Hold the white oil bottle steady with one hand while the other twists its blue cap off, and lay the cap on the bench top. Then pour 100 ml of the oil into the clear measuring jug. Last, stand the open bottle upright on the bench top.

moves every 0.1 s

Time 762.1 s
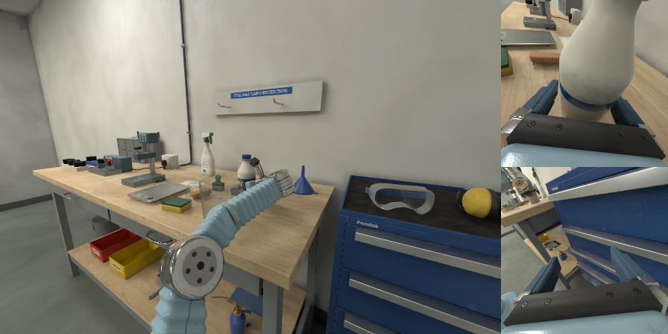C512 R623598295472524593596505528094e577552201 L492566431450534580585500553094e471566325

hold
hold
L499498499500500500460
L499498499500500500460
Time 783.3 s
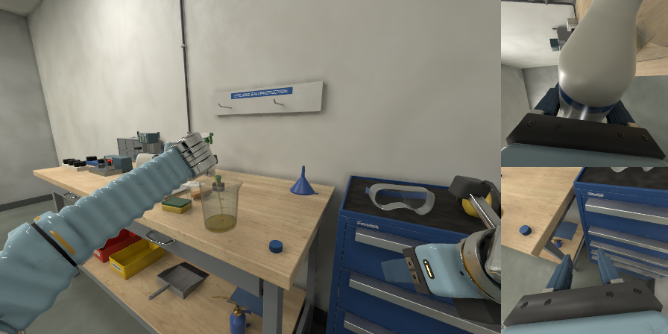C512 R561561315506567574600498494046e610570236 L436534383440528575499593464072e437552275

L500499498
L499501498500500498500
L499504499501500494500
L499509499503500489500
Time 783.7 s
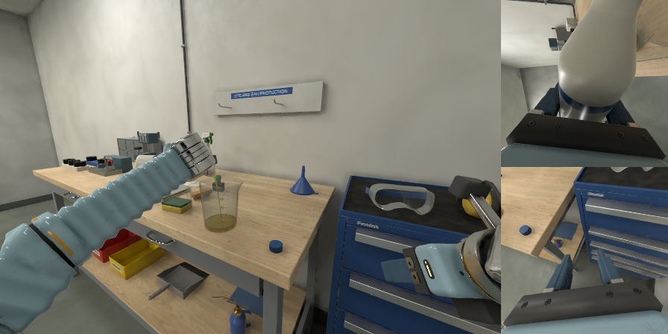C512 R561561315506567574600498494046e610570236 L436535383441530575502594465072e436552275

L500513498505500485500
L500513498505500483500
L501512499505500482500
L503510500505500481500
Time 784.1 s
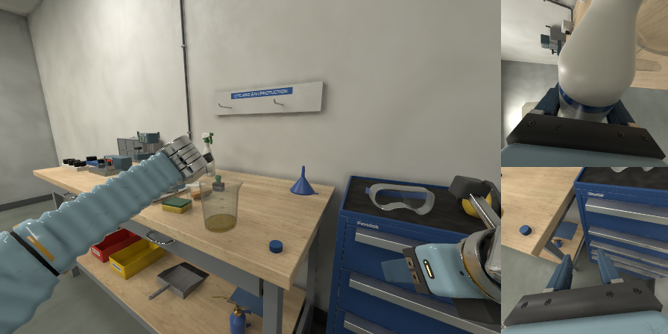C512 R561561315506567574600498494046e610570236 L436541383449537577523593471072e434553272

L505508500505500481500
L507506500505500481500
L508504500505500481500
L510500499505500481500
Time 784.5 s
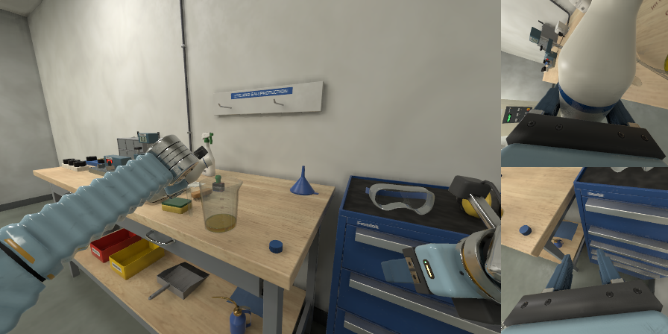C512 R561561315506567574600498494046e610570236 L438545384460544580548585478072e433554271

L513495495505500482500
L520486487505500484500
L526477479505500486500
L533472474504500487500
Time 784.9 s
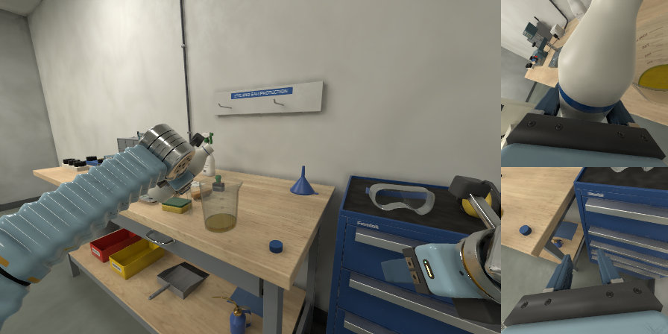C512 R561561315506567574600497494046e610570236 L446540379470546583567572484072e432554269

L540471474504500487500
L546473478503500488500
L550476483503500488500
L554481490504500488500
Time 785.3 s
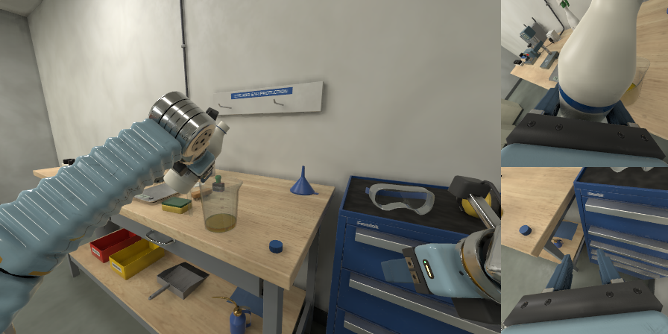C512 R561561315506567574600497494046e610570236 L464530370479547586579560487072e435552273

L556487496504500488500
L556494503504500488500
L557500509504500487500
L554507515504501488500
